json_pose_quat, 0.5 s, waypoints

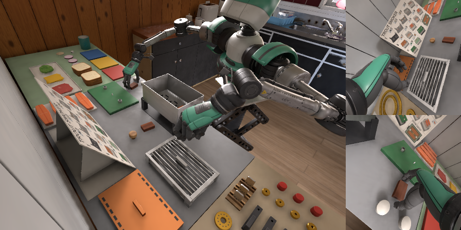R 565 -280 22, -1 0 -100, 77 63 -1, 74, tips 15 2 125, 24 92 125, 7 92 125, -10 40 66, -22 40 59. L 476 398 234, -1 1 -100, -96 26 1, 30, tips 15 -24 124, 24 -69 125, 6 -69 125, -10 -40 66, -21 -39 59. Base. Camera 670 735 638, -27 -71 -65, -95 30 7
{"right": {"position": [0.565, -0.280, 0.022], "rotation": [0.006, -0.429, -0.903, 0.002], "gripper": 0.074, "thumb": [0.015, 0.002, 0.125], "index": [0.024, 0.092, 0.125], "middle": [0.007, 0.092, 0.125], "ring": [-0.010, 0.040, 0.066], "little": [-0.022, 0.040, 0.059]}, "left": {"position": [0.476, 0.398, 0.234], "rotation": [0.001, -0.607, 0.794, 0.005], "gripper": 0.030, "thumb": [0.015, -0.024, 0.124], "index": [0.024, -0.069, 0.125], "middle": [0.006, -0.069, 0.125], "ring": [-0.010, -0.040, 0.066], "little": [-0.021, -0.039, 0.059]}, "base": [0.000, 0.000, 0.000]}

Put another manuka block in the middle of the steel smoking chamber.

{"right": {"position": [0.565, -0.280, 0.021], "rotation": [0.005, -0.429, -0.903, 0.001], "gripper": 0.064, "thumb": [0.015, 0.007, 0.124], "index": [0.024, 0.087, 0.125], "middle": [0.007, 0.087, 0.125], "little": [-0.021, 0.040, 0.059]}, "left": {"position": [0.476, 0.399, 0.234]}}
